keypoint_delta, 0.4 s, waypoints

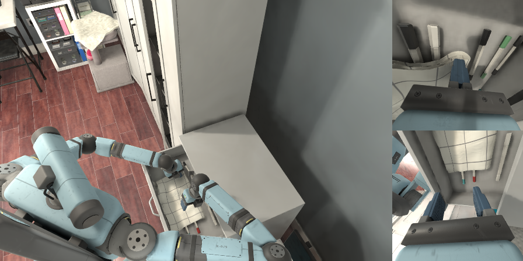R -39 1223 523, -26 96 -11, 89 28 37, 60. L -109 1399 775, 35 93 15, 86 -38 35, 0. Camera 2162, -1 79 61, 100 1 0

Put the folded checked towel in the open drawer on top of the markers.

R500500500 L497501500499501499499501499
